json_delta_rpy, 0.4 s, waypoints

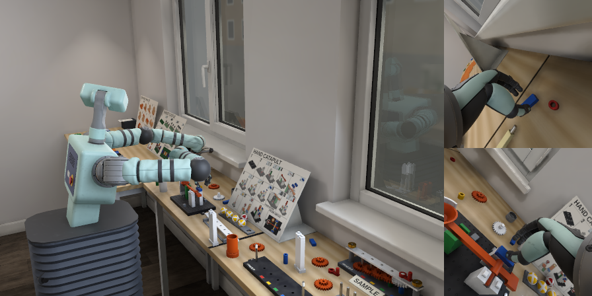R 527 -40 109, 10 4 -99, 99 5 10, 25, tips 13 21 104, 18 59 105, 4 59 105. L 693 388 39, 0 0 -100, -23 -97 0, 30, tips 12 -19 104, 18 -61 105, 3 -61 105. Base. Camera -231 -1771 816, 43 86 -27, 89 -46 -3

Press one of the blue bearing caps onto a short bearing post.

{"right": {"position": {"x": 1.9, "y": 0.0, "z": 6.6}, "rotation": {"roll": -0.1, "pitch": 0.1, "yaw": 0.0}, "grip": 0.34, "thumb": {"thumb_x": -1.0, "thumb_y": -3.0, "thumb_z": 1.0}, "index": {"index_x": 0.6, "index_y": -0.2, "index_z": 0.2}, "middle": {"middle_x": 0.0, "middle_y": 0.2, "middle_z": 0.1}}, "left": {"position": {"x": 1.9, "y": -0.3, "z": -1.6}, "rotation": {"roll": 0.1, "pitch": 0.1, "yaw": 0.0}, "thumb": {"thumb_x": 0.1, "thumb_y": 0.2, "thumb_z": 0.0}, "middle": {"middle_x": 0.0, "middle_y": -0.1, "middle_z": 0.0}}}
